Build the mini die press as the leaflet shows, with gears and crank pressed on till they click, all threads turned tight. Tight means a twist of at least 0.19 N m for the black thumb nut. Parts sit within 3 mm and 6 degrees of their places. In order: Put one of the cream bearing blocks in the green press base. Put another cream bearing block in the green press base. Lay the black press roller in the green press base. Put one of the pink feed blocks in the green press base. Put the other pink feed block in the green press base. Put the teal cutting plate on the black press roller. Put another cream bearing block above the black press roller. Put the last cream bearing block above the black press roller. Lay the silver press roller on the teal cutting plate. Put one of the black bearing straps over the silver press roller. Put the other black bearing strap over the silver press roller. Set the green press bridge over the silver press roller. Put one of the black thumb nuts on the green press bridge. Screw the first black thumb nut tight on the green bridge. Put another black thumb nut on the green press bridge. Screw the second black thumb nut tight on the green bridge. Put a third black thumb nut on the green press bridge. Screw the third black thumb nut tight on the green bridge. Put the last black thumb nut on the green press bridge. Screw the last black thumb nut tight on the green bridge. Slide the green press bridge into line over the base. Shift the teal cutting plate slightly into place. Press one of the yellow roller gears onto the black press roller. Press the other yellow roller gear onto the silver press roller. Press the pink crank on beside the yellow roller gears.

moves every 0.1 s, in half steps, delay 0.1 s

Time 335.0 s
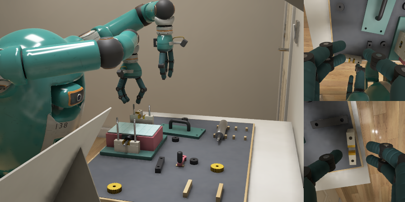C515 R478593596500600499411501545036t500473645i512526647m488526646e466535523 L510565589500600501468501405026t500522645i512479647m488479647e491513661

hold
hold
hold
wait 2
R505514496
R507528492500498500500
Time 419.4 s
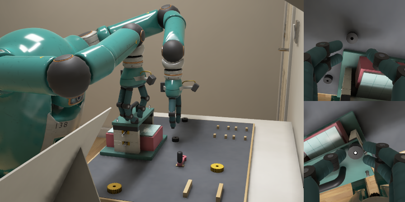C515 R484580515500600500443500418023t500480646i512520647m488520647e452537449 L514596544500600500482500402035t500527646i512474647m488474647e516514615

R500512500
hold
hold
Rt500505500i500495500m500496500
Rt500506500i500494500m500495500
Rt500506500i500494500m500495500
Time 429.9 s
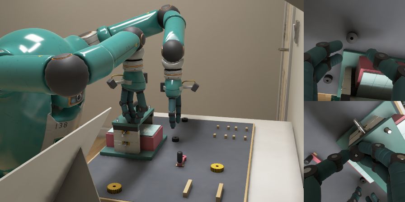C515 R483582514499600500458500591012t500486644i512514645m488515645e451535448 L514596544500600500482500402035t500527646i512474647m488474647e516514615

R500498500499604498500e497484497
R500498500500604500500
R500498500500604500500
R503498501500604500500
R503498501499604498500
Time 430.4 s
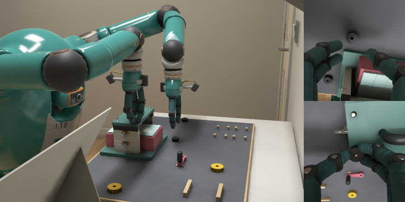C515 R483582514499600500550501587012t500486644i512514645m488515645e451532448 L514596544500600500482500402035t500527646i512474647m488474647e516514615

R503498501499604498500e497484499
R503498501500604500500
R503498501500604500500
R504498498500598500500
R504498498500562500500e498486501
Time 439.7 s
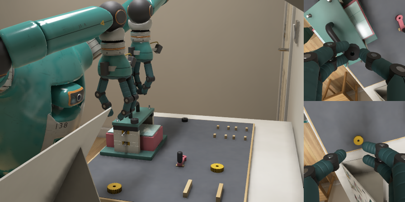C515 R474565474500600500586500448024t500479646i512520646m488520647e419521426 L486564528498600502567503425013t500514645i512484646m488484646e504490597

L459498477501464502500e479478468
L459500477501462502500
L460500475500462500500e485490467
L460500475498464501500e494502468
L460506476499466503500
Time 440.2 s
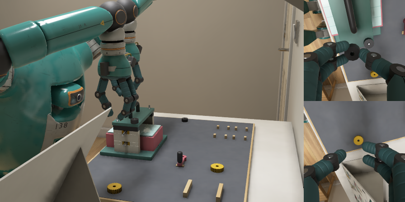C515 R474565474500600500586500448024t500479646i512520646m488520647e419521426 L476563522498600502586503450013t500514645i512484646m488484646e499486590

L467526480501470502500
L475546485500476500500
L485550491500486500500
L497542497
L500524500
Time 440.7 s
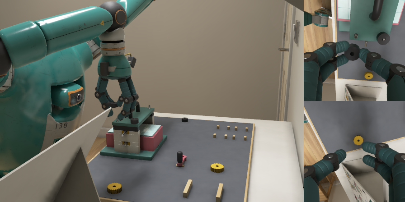C515 R474565474500600500586500448024t500479646i512520646m488520647e419521426 L468572518497600502596504472013t500514645i512484646m488484646e498488581

hold
hold
hold
L509512509498500496500
L514522516498502492500i500515494
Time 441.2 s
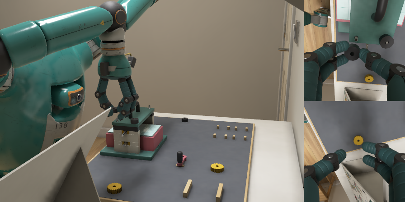C515 R474565474500600500586500448024t500479646i512520646m488520647e419521426 L468574518497600501596503472013t500514645i512484646m488484646e498488581

L510522513
L503518505
L501518502
L500516500
L500510500
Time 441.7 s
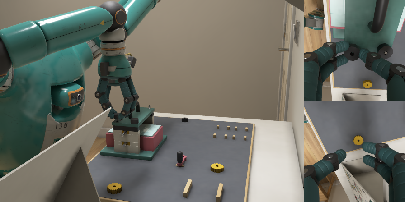C515 R474565474500600500586500448024t500479646i512520646m488520647e419521426 L470580520500600501596500471013t500514645i512485646m488484646e499489581

hold
hold
L500504500
L500508500500506500500
L499508498500544500500
L501504497502586499500e516522497
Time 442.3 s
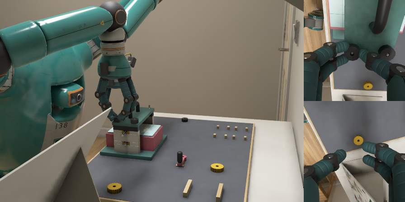C515 R474565474500600500586500448024t500479646i512520646m488520647e419521426 L470582520500600501594500466013t500514645i512485646m488484646e500491580

L501502497502606499500
L499504498502610499500
L500504500500610500500
L500502500501610502500e518530501
L500502500502612499500
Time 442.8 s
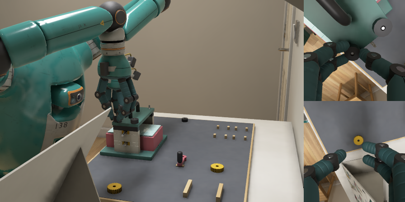C515 R474565474500600500586500448024t500479646i512520646m488520647e419521426 L470582519500600501535501407013t500514645i512485646m488484646e505498580

L498504501502612499500
L499504503500612500500e515530500
L499502503501610502500
L499504503503610501500e513526500
L501504502502612499500
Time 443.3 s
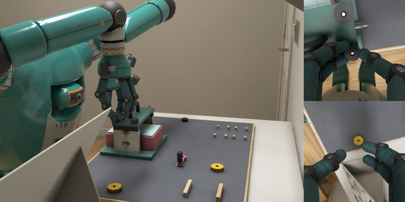C515 R474565474500600500586500448024t500479646i512520646m488520647e419521426 L469582519500600501440501420013t500515645i512485646m488484646e509505580

L502502504500612500500
L502504504501612502500e510522502
L502504504503610501500
L502502504502610499500
L502504504500610500500
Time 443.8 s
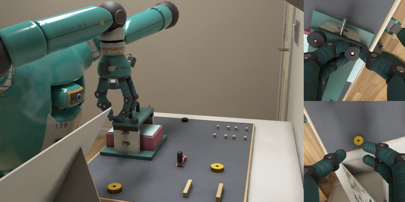C515 R474565474500600500586500448024t500479646i512520646m488520647e419521426 L469582520500600501402500519013t500515645i512485646m488485646e512512580

L503504503501612502500e510526502
L503502503503610501500
L503504503502610499500
L503504503502610499500e506522499
L503502503503612501500
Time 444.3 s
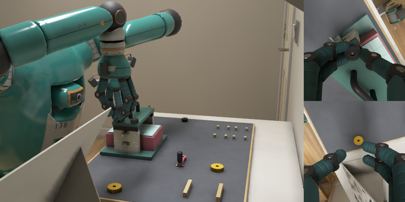C515 R474565474500600500586500448024t500479646i512520646m488520647e419521426 L469582521501600500464500593013t500515645i512485646m488485646e514519580

L503502501503612501500e504516498
L503504501501604502500
L503502501500564500500
L501502502500524500500
L500504500502504499500
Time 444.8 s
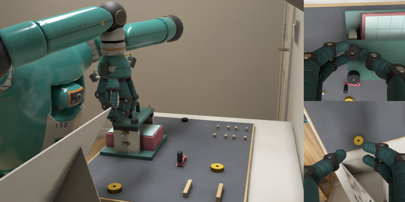C515 R474565474500600500586500448024t500479646i512520646m488520647e419521426 L470582521500600500542500591013t500515645i512485646m488484646e515522580

hold
L501502502
Lt500486494i500511496m500511497
Lt500495498i500504499m500504499
Lt500501500i500499500m500499500
Lt500502500i500498500m500498500
Lt500503500i500497500m500497500
Lt500503500
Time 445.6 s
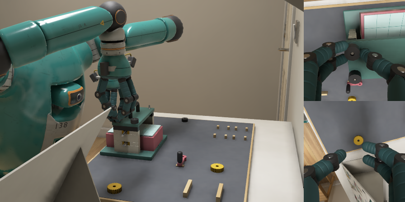C515 R474565474500600500586500448024t500479646i512520646m488520647e419521426 L470582521501600501543499590017t500517645i512482646m488482647e515522580

Li500498500
Lm500499500
L500498500
L499490498
L499484498500492500500
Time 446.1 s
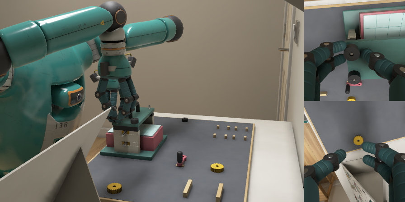C515 R474565474500600500586500448024t500479646i512520646m488520647e419521426 L470581521501600501542499591022t500519645i512480646m488480647e515522580

L499488498500454500500t500501500i500501500m500501500
L499496498498412501500t500502500i500501500m500500499e495478503
L497500499497392499500i500500501m500500499
L498500501499388498500i500499500m500499500
L500498500500388500500i500499500e492478502
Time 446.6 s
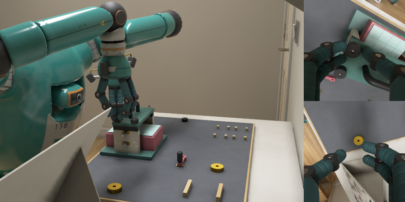C515 R474565474500600500586500448024t500479646i512520646m488520647e419521426 L469580520501600501470499595024t500521645i512480647m488480646e513517580

L499500498498388501500
L499500498497386499500e492476502
L497500499500386500500
L499498498500388500500e488472499
L499500498500388500500
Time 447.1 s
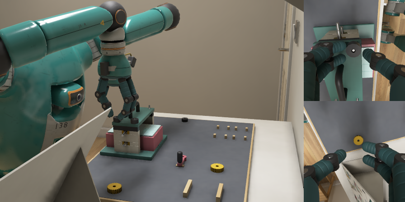C515 R474565474500600500586500448024t500479646i512520646m488520647e419521426 L469580520500600501403500522025t500521645i512480646m488479646e511510580

L501500497499388498500
L501500497497388499500e487472501
L501500497497388499500
L502500499500386500500
L502500499500388500500e485470500
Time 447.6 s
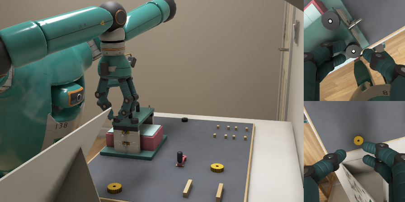C515 R474565474500600500586500448024t500479646i512520646m488520647e419521426 L469580520500600501424501435025t500521645i512480646m488479646e509505580

L502500499500388500500
L502498499499388498500
L502500499497388499500e481468502
L502500499497388499500
L501498502500388500500
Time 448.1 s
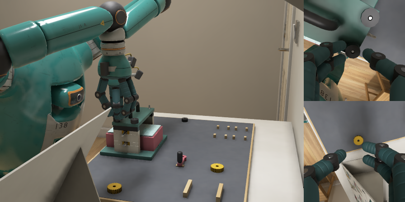C515 R474565474500600500586500448024t500479646i512520646m488520647e419521426 L470580519501600501528500404025t500521645i512480646m488479646e503495580

L501498502500388500500e478468499
L503500501498388501500
L501500502497388499500
L501500502500388500500
L500500500500388500500e486484498
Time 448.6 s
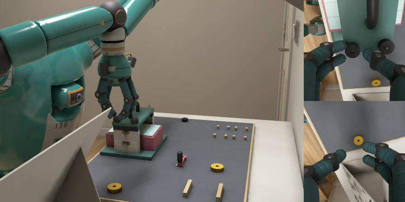C515 R474565474500600500586500448024t500479646i512520646m488520647e419521426 L470580520500600501594500466025t500521645i512480646m488479646e499489580

L500500500498388501500e498498501
L499500503498388501500
L499500503500394500500
L499508503500434500500t500496499i500503499m500503499
L500516500500476500500t500499500i500501500m500502500
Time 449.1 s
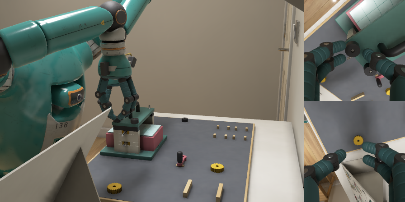C515 R474565474500600500586500448024t500479646i512520646m488520647e419521426 L470580520500600501579499561024t500521645i512480646m488480646e494484580

L502512499500496500500t500495499i500504499m500504499
Lt500501500i500499500m500499500
L500500500t500501501i500500501m500499501
Lt500498501i500499501m500502501
Lt500496500m500504500
Lt500495500m500505500
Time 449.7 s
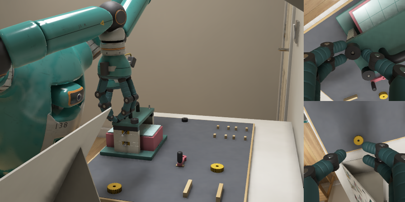C515 R474565474500600500586500448024t500479646i512520646m488520647e419521426 L470582520500600501578499563020t500518646i512480647m488482647e494484579

Lt500499500m500502500
Lt500495498i500505498m500504498
Lt500490496i500509497m500508497
L500500500500508500500t500485494i500512496m500511496
L500500500500546500500t500486494m500511496
L500500500500588500500t500489496i500508498m500508497
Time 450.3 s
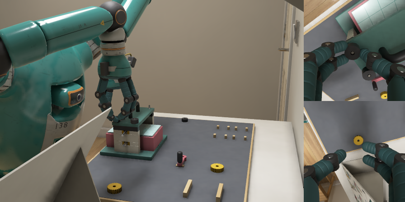C515 R474565474500600500586500448024t500479646i512520646m488520647e419521426 L470582520500600501586500551015t500515645i512482646m488485646e495485579

L500500500502608499500
L500500500502612499500
L500500500502614499500t500488495i500510497m500510497
L500500500502614499500t500486494i500511496m500511496
L500500500503612501500t500485493i500512496m500512496
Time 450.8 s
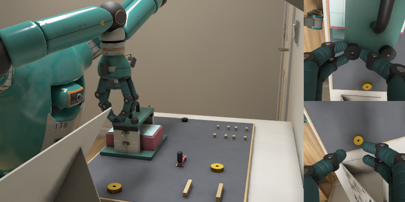C515 R474565474500600500586500448024t500479646i512520646m488520647e419521426 L470582520500600501593500463015t500515645i512482646m488485646e502493580

L500500500503612501500e521530503
L501500502500612500500
L501500502500614500500
L501500502502614499500e513524500
L501500502502612499500
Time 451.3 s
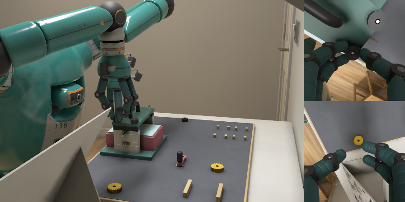C515 R474565474500600500586500448024t500479646i512520646m488520647e419521426 L469582519500600501504501400014t500515645i512483646m488485646e508503580

L501500502502612499500
L501500502500612500500e512522503
L501500502500612500500
L501500502502612499500
L501500502502614499500
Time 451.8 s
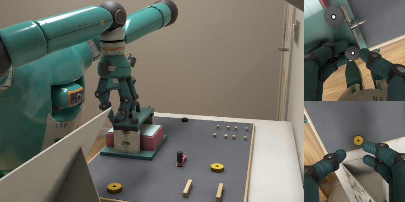C515 R474565474500600500586500448024t500479646i512520646m488520647e419521426 L469582520500600501416501446014t500515645i512483646m488485646e511510579

L503500501501614502500e510524502
L503500501501614502500
L503500501500614500500
L503500501500614500500e506520499
L503500501502612499500
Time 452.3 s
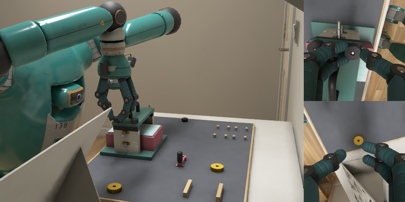C515 R474565474500600500586500448024t500479646i512520646m488520647e419521426 L469582520500600501411500546014t500516645i512483646m488486646e513516580

L503500501502612499500
L503500501501612502500e504518500
L503500501501612502500t500487494i500509497m500509496
L502500499500614500500t500489496i500507498m500507497
L500500500500614500500
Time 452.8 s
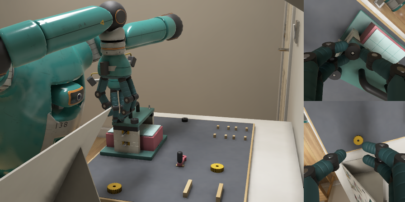C515 R474565474500600500586500448024t500479646i512520646m488520647e419521426 L470582521500600501484499599014t500515645i512483646m488485646e514521580

L500500500503606501500
L500500500503566501500e501506497
L500500500500526500500t500489495i500509497m500509497
Lt500487494i500510496m500510496
Lt500489496i500508497m500508497
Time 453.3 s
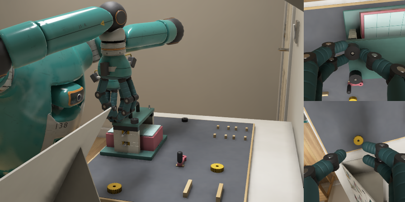C515 R474565474500600500586500448024t500479646i512520646m488520647e419521426 L470582520500600500544500590015t500515645i512482646m488485646e515524579

Lt500492497i500506498m500506498
Lt500497499i500502499m500502499
Lt500501500i500499500m500499500
Lt500502500i500498500m500498500
Lt500503500i500497500m500497500
hold
Lt500502500m500498500
Lt500502500i500501500
L500498500t500502500i500501500m500499500
L500492500m500499500
L500486500500492500500
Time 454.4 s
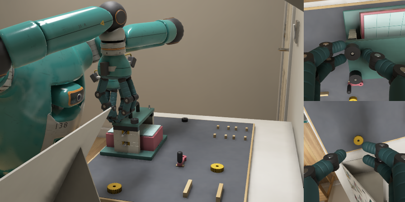C515 R474565474500600500586500448024t500479646i512520646m488520647e419521426 L470582520500600501544499590024t500521645i512479646m488480647e515524579

L498490501500454500500
L498496501500412500500
L497500499500390500500e494474501
L499500498499386498500
L499498498499388498500
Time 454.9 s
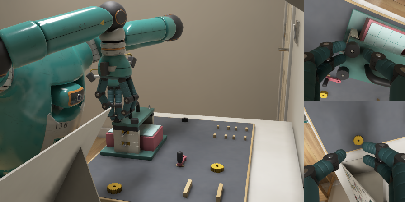C515 R474565474500600500586500448024t500479646i512520646m488520647e419521426 L469580520500600501481499598024t500521645i512480646m488480647e514519580

L497498499498388501500
L499500498498386501500e495478503
L500502500499386498500
L499500498499388498500e488470499
L499502498500388500500
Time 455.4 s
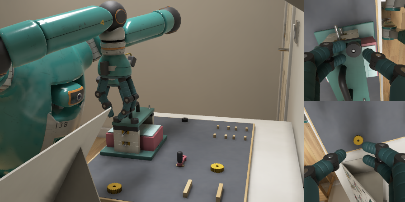C515 R474565474500600500586500448024t500479646i512520646m488520647e419521426 L469580520501600501406500533024t500521645i512480646m488480647e512513580

L501498497498388501500
L501496497497386499500e489474501
L500500500499386498500
L501500497500388500500e487470500
L501502497498388501500
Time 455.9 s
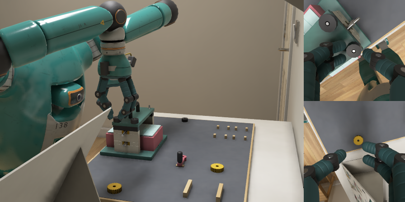C515 R474565474500600500586500448024t500479646i512520646m488520647e419521426 L469580520501600501424501435024t500521645i512480646m488480647e509506580

L502498499497388499500
L503500501500388500500e486472502
L503500501500386500500
L502498499499386498500
L502498499499388498500
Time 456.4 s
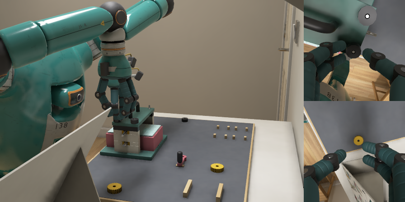C515 R474565474500600500586500448024t500479646i512520646m488520647e419521426 L470580520500600501508501400024t500521645i512480646m488480647e506500580

L502500499498388501500e480468500
L503500501498388501500
L501500502500388500500
L499500503500388500500
L501498502497386499500e469462499
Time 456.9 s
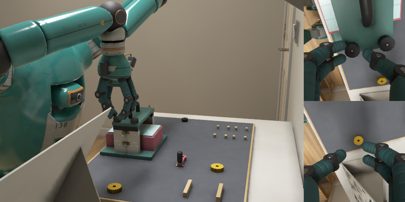C515 R474565474500600500586500448024t500479646i512520646m488520647e419521426 L470580520500600501590500456024t500521645i512480646m488480647e501492580

L501500502497386499500
L499500503500386500500
L499500503500396500500t500499500
L500508500498434501500t500495498i500503499m500504499
L500516500t500499500i500501500m500501500
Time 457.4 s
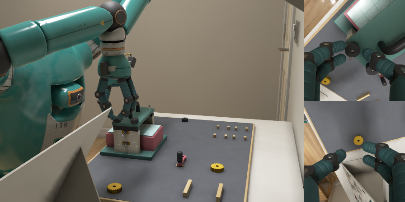C515 R474565474500600500586500448024t500479646i512520646m488520647e419521426 L470580520500600501584499554024t500521645i512480646m488480647e493483580

L500512500500496500500t500494498i500504499m500505499
L500504500t500502501i500500501m500499501
hold
Lt500499500i500501500m500501500
Lt500492498i500506498m500507498
Lt500486495i500511496m500512496
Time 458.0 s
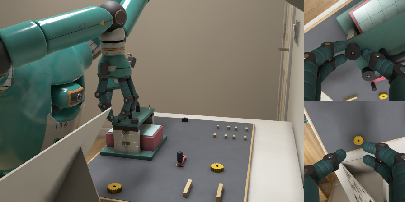C515 R474565474500600500586500448024t500479646i512520646m488520647e419521426 L470582520500600501578499563020t500519645i512482647m488482647e493483578

Lt500499500i500501500m500501500
Lt500495498i500505499m500504499
Lt500489496i500509497m500509497
L500500500500508500500t500485494i500512496m500511496
L502500499500546500500t500485494i500512496m500512496
